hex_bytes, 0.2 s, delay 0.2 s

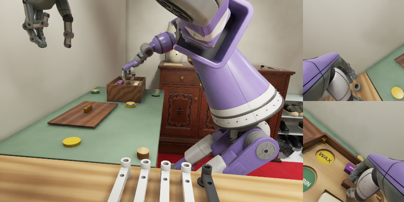R -135 222 1223, -2 100 5, -100 -2 4, 12, tips 15 33 125, 24 59 125, 6 59 125, -10 43 56. L -234 0 491, 0 100 0, 99 0 -10, 45, tips 15 -9 125, 21 -71 127, 4 -67 126, -10 -40 66. Base. Camera 1072, 1 27 96, 100 -4 0

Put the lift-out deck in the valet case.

7ED7C27067FE8007F3C507FF7D28008018328018008358028007F382E800800800800800800894800800800800800800800800800800800800800800800
